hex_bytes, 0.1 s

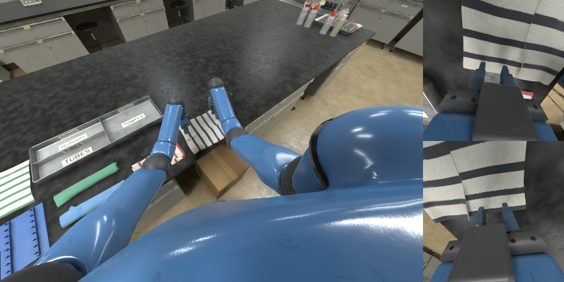R 26 694 615, 2 100 1, -53 0 85, 39. L -161 693 498, 2 100 1, 53 0 -85, 36. Base. Head -21 59. Camera 1505, 0 86 51, 100 0 0

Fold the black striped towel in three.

7FB8697DE8027D680096A7F57967E07FD8158009E3800800800800800
